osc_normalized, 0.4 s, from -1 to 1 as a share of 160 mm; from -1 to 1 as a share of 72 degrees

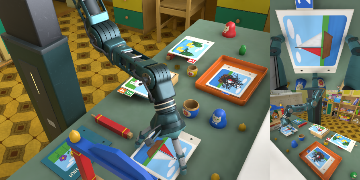R -89 -514 38, 0 0 -100, 50 86 0, 148, tips 0 -93 147, 81 47 146, -80 46 147. Base. Camera -512 -761 670, 60 50 -63, 60 -80 -7

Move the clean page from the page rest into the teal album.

[-0.002, -0.001, 0.311, 0.000, 0.000, 0.000, -1.00, 0.000, 0.009, 0.000, 0.006, -0.006, 0.000, 0.000, 0.000, 0.000, 0.000, 0.000, 0.000]
